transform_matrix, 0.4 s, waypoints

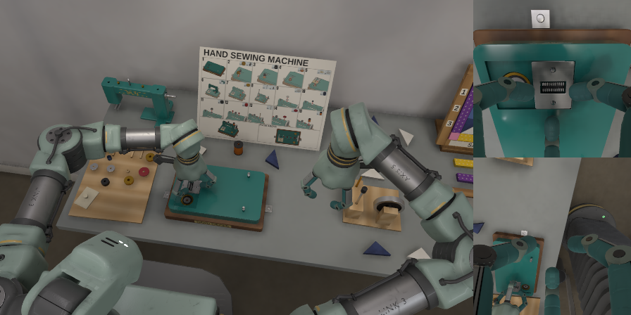R 411 -329 290, 0 0 -100, -94 34 0, 41, tips 0 -29 147, 25 15 146, -25 15 146. L 512 22 61, 0 1 -100, 87 50 1, 42, tips 0 29 134, 25 -15 133, -25 -14 134. Base. Camera -35 -185 1047, 56 8 -83, 15 -99 1
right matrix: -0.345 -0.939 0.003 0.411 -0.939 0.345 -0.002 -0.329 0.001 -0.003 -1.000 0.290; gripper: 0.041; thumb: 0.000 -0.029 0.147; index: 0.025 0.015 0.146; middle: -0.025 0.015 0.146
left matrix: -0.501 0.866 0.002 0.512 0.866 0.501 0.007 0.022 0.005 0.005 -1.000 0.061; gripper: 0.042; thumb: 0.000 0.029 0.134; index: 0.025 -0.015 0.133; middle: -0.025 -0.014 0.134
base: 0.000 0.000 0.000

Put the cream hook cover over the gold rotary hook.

right matrix: -0.345 -0.939 0.003 0.411 -0.939 0.345 -0.003 -0.329 0.001 -0.004 -1.000 0.290; gripper: 0.042; thumb: 0.000 -0.028 0.146; index: 0.025 0.015 0.147; middle: -0.025 0.015 0.147
left matrix: -0.509 0.861 0.002 0.479 0.861 0.509 0.007 0.173 0.005 0.005 -1.000 0.075; gripper: 0.027; thumb: 0.000 0.021 0.133; index: 0.019 -0.011 0.133; middle: -0.018 -0.010 0.133
